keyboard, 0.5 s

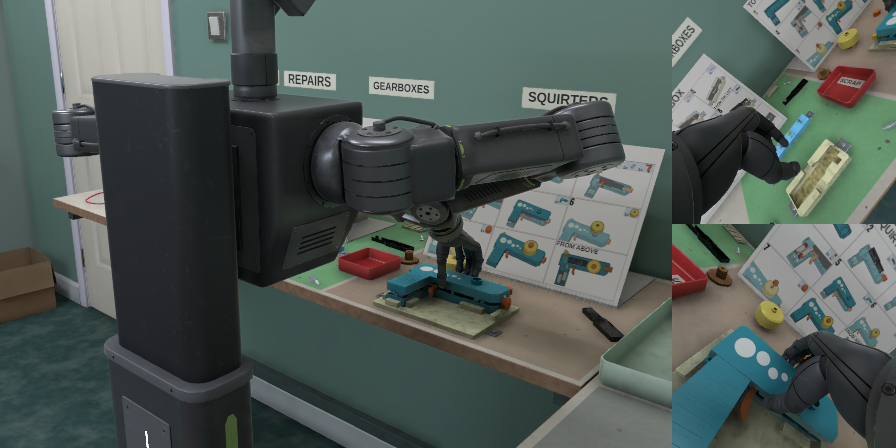R 218 477 1230, -1 100 0, 68 1 74, 47, tips 12 9 105, 18 68 105, 4 68 105, -10 69 102, -23 64 92. L -129 386 1462, 0 100 0, -84 0 -55, 13, tips 13 -21 104, 13 -58 105, 6 -36 62, -9 -33 55, -18 -33 50. Base. Camera 1323, 0 29 96, 100 1 0

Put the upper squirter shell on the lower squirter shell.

R> f3 x15 thumb 2 0 -1
